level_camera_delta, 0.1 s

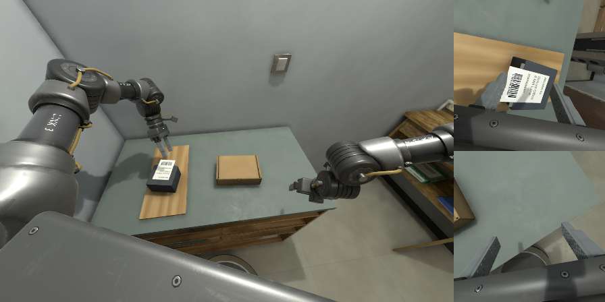R 308 551 267, 10 93 36, 97 0 -25, 96. L -278 541 462, 26 84 -47, 3 -50 -87, 67. Base. Head 14 49. Camera 699, 0 76 65, 100 0 0

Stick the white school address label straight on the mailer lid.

R502501499501500500500 L475502497499510500500 B500500500 E499500
